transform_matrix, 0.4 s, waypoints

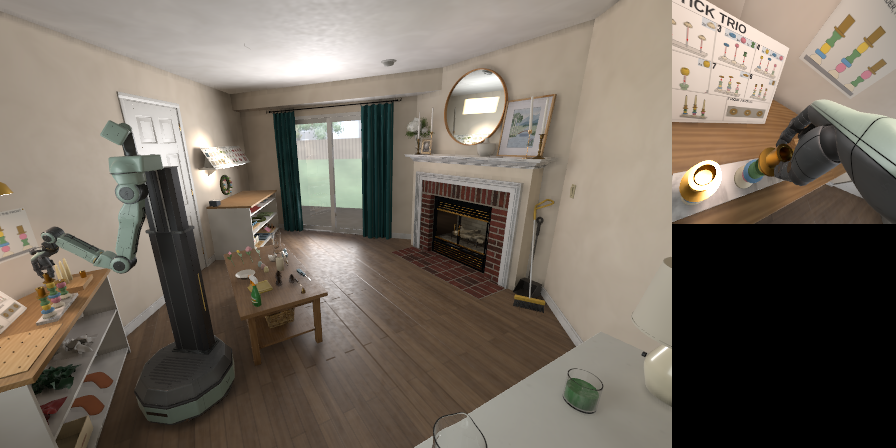R 232 -509 216, -1 0 -100, -9 -100 0, 11, tips 12 35 150, 28 76 150, 8 54 84, -14 50 74. Base. Camera 1353 1292 853, -94 -16 -29, -15 99 -4
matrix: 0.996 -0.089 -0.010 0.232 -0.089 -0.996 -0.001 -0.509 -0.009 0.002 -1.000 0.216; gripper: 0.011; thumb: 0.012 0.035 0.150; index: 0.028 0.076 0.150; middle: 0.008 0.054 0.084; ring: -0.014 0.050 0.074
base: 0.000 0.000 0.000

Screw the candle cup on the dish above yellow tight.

matrix: 0.996 -0.089 -0.010 0.232 -0.089 -0.996 0.000 -0.509 -0.010 0.001 -1.000 0.217; gripper: 0.013; thumb: 0.020 0.031 0.149; index: 0.021 0.081 0.150; middle: 0.008 0.054 0.083
